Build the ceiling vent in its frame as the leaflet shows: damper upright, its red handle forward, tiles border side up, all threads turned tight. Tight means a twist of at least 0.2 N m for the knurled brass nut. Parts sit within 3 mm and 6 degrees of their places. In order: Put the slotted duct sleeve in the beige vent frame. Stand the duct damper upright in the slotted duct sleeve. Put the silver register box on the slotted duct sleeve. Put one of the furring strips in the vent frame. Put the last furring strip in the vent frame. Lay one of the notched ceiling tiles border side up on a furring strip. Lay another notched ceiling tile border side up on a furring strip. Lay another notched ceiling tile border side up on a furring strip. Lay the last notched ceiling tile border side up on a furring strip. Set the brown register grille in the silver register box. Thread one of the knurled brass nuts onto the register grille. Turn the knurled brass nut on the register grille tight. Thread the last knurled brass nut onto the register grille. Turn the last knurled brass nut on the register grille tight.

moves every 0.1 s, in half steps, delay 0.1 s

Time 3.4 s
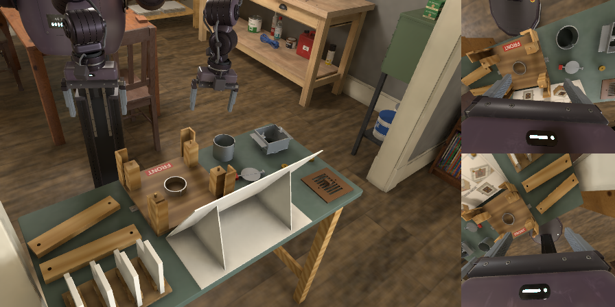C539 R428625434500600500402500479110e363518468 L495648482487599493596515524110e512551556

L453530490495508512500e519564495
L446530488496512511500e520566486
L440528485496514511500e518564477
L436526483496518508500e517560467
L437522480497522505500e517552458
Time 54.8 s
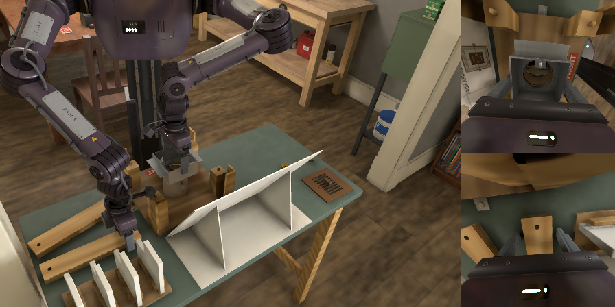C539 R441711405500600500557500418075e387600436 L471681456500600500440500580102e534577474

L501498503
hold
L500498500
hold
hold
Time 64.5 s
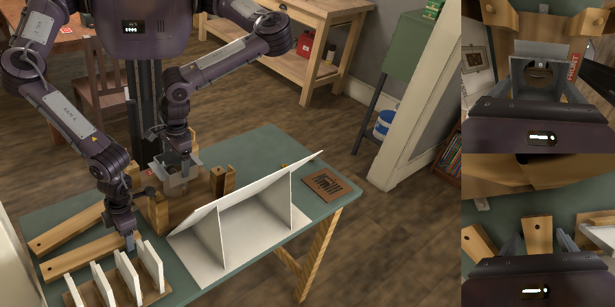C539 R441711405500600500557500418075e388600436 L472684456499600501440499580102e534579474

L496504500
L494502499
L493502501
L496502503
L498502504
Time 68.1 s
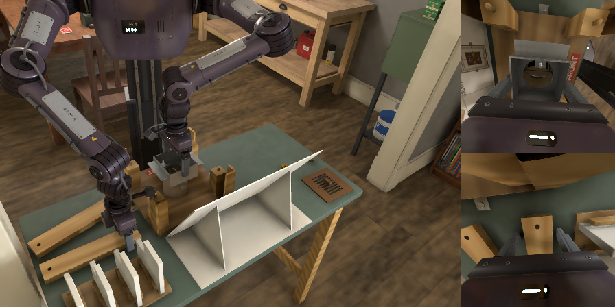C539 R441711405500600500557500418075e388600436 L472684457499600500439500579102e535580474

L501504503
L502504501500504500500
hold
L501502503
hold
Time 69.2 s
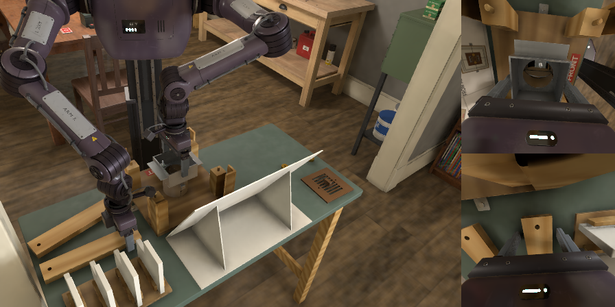C539 R441711405500600500557500418075e388600436 L471684457500600500439500579102e534580474

L501504503500500500500
L503504504500506500500
L503502504502506501500
hold
L501504503502494501500
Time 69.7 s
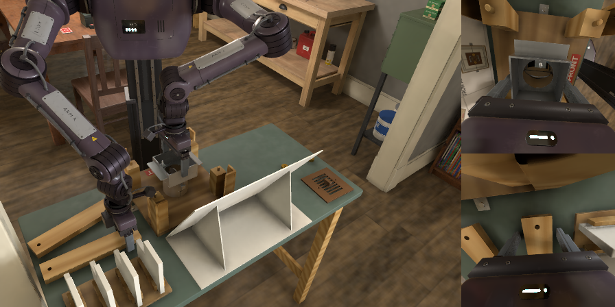C539 R441711405500600500557500418075e388600436 L471684457500600500440500580102e534580474

L503504504502492501500
L503502504502498501500
L503504504502504501500
L503504504500506500500
hold
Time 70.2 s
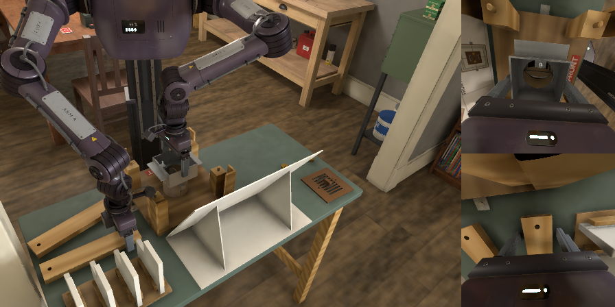C539 R441711405500600500557500418075e388600436 L471684456500600500438500579102e534580474

L501502503502496501500
L499502502502492501500
hold
L500504504500504500500
L502504505500508500500
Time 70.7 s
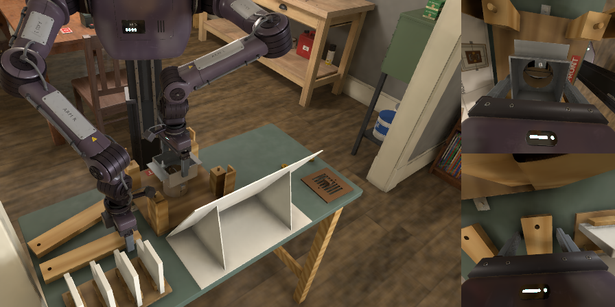C539 R441711405500600500557500418075e388600436 L471684456500600500437500578102e534580474

L499504506
L500502504502498501500
L502504505502494501500
L502502505502494501500
L503504508502500501500
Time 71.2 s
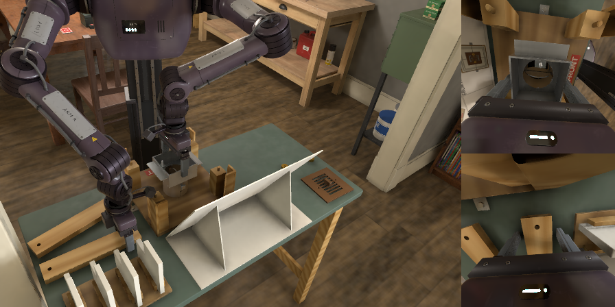C539 R441711405500600500557500418075e388600436 L471684457500600499438500578102e534580474

L504504506502506501500
L506504505502506501500
L505504504502500501500
L504502502502494501500
L504504502502492501500
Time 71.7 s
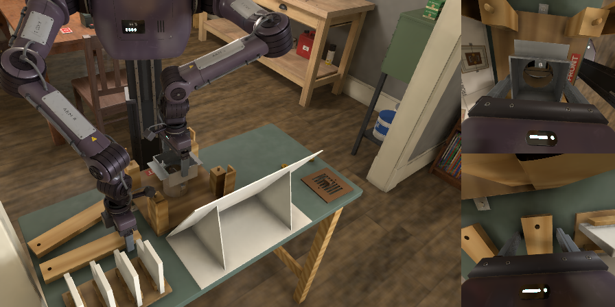C539 R441711405500600500557500418075e388600436 L471684457500600499440500580102e535580474

L504504502500498500500
L502504501500506500500
hold
L498502499
L497502501502496501500
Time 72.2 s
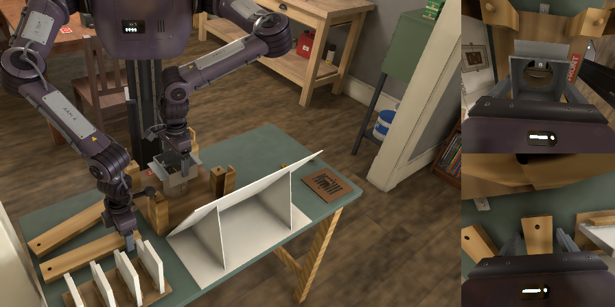C539 R441711405500600500557500418075e388600436 L472684456500600499439500579102e535580474

L496504500502494501500
L495502502
L495502506499504502500
L497502507499508502500
L499502506
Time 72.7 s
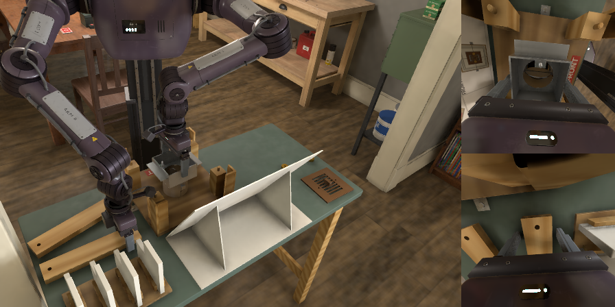C539 R441711405500600500557500418075e388600436 L471684456500600499439500579102e534580474

L501504507502496501500
L501504507502492501500
L503502508
L505502509502502501500
L505504509502506501500
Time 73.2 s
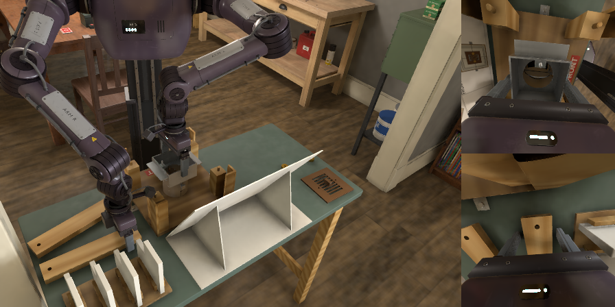C539 R441711405500600500557500418075e387600436 L471684457500600499438500578102e535580474

L506504507
L506504507502500501500
L506502507502494501500
L505504504
L505504504503500499500
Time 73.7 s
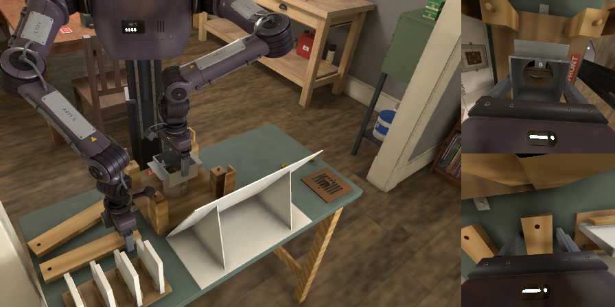C539 R441711405500600500557500418075e387600436 L472684457499600499438500578102e535580475

L505504503503506499500
hold
L504504502500500500500
L502502501500496500500
L501504498500494500500
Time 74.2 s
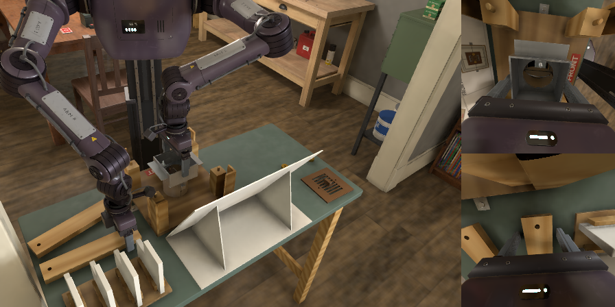C539 R441711405500600500557500418075e388600436 L472684457499600499439500579102e535580475

L501504498
L501502498500504500500
L498502499500508500500
L496502498
L496502500500498500500
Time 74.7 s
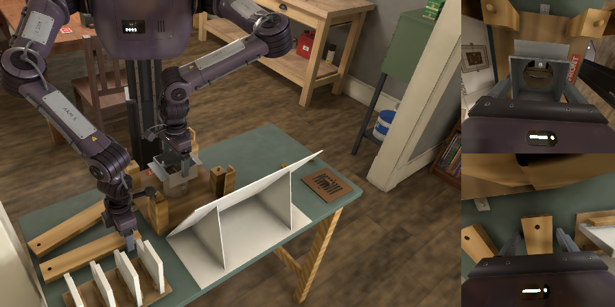C539 R441711405500600500557500418075e388600436 L472684456500600500440500580102e534580474

hold
hold
hold
L499502502501500503500
hold
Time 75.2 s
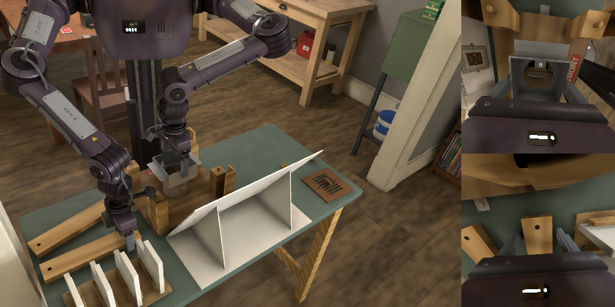C539 R441711405500600500557500418075e388600436 L471684456499600500439500579102e534580474

L498502504502502501500
hold
hold
L498500504
L498498504
hold
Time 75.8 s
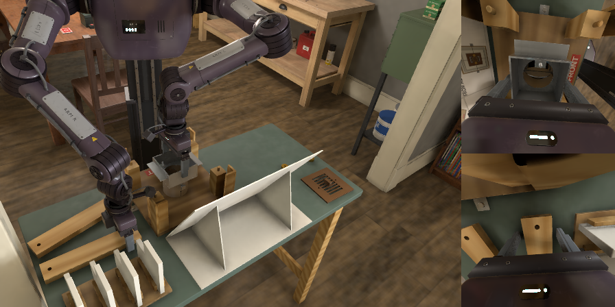C539 R441711405500600500557500418075e388600436 L471684456499600500439500580102e534580474

hold
hold
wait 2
R499498502500500500465 L501498503499500502510
hold
hold
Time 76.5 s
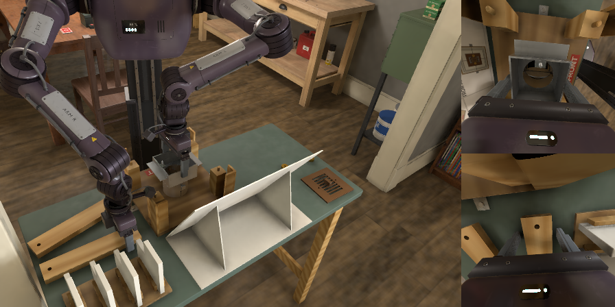C539 R441711405500600501557500418075e387600436 L471684456499600500440499580102e535580474

hold
hold
L499500502
hold
hold
R501490503 L499490502
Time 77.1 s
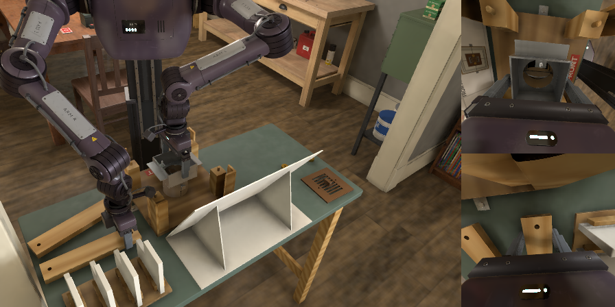C539 R441711405500600501557500418054e388600436 L471684456498600500440499580110e535580474

R501474503 L499474502
R499444502 L505456504
R496412503 L511440505
R498390504 L532446513
R499378502 L561470520
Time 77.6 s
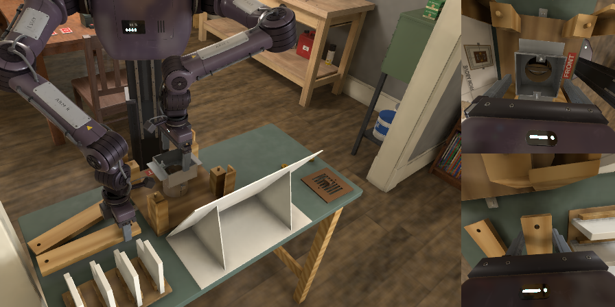C539 R441697405501600500557500418054e381591433 L473673456498600500440499580110e540574478

R501374503e482432492 L591492527501500498500
R503372504e496408489 L611502532
R505372504501492503500e504390495 L621506534
R504372506499484502500e511380505 L622506537
R507378510500474500500e515378516 L618506535
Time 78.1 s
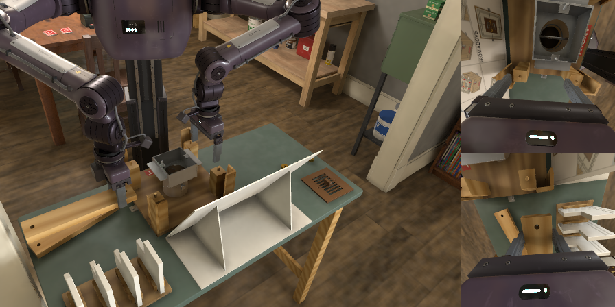C539 R442662405500600500561500421054e377565432 L501672464499600500440499580110e561571502

R509390513502460501500e516406518 L618506535
R512418517500440500500e517440515 L610506534
R517454519500424500500 L597506528
R522480519500416500500 L580504522
R522492519500412500500 L564502519
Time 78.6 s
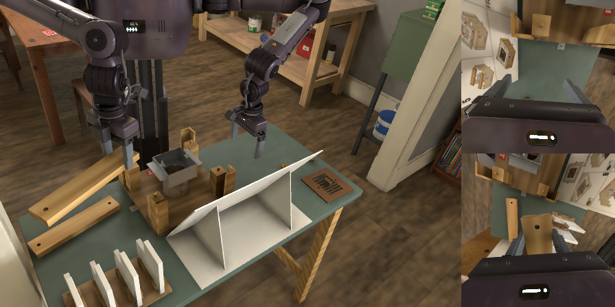C539 R446640409500600501593500464054e380548436 L531674474499600500440499580110e569572530

R520498523498410499500 L546500515499500497500
R520498523498410499500 L528500511
R521498525498410499500 L513500506
R522498524498410499500 L503498504
R523498522498410499500
